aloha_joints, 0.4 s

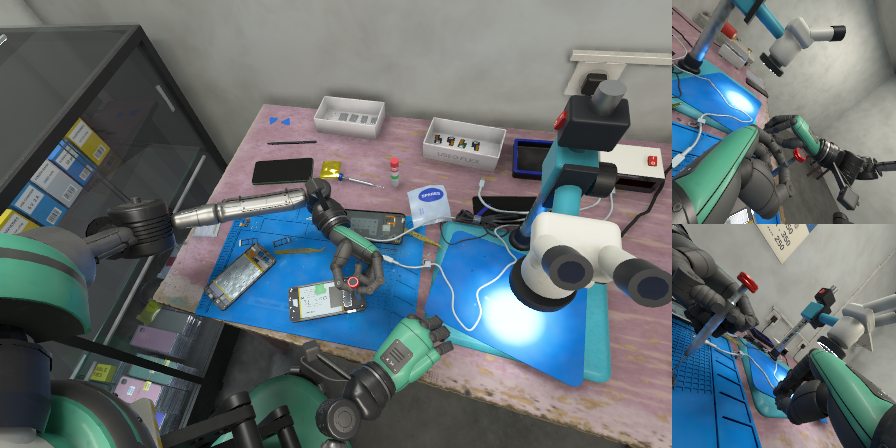R joints 24 21 -61 106 -42 -53 67, 495 46 50, 61 10 -79, 76 24 61, 0, tips 13 40 123, 21 48 125, 4 50 125, -12 51 122, -28 53 109. L joints 24 44 -30 79 133 -76 -15, 411 144 95, -61 -78 -14, -79 61 2, 0, tips 18 -38 106, 19 -54 107, 7 -45 63, -10 -43 56, -22 -41 51. Torso joints 245. Camera 362 -77 694, 13 52 -84, 88 -45 -15
[0.420, 0.769, -0.531, 1.379, 2.322, -1.324, -0.264, 0.00, 0.018, -0.038, 0.106, 0.019, -0.054, 0.107, 0.007, -0.045, 0.063, -0.010, -0.043, 0.056, -0.022, -0.041, 0.051, 0.414, 0.359, -1.068, 1.848, -0.729, -0.928, 1.164, 0.00, 0.013, 0.040, 0.123, 0.021, 0.048, 0.125, 0.004, 0.050, 0.125, -0.012, 0.051, 0.122, -0.028, 0.053, 0.109, 0.245]

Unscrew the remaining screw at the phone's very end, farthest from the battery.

[0.641, 0.649, -0.645, 1.134, 2.242, -1.627, -0.306, 0.00, 0.020, -0.053, 0.097, 0.022, -0.039, 0.096, 0.007, -0.045, 0.063, -0.011, -0.043, 0.056, -0.021, -0.041, 0.052, 0.414, 0.359, -1.068, 1.849, -0.729, -0.928, 1.164, 0.00, 0.015, 0.042, 0.123, 0.022, 0.051, 0.125, 0.004, 0.050, 0.125, -0.012, 0.051, 0.122, -0.028, 0.053, 0.109, 0.245]
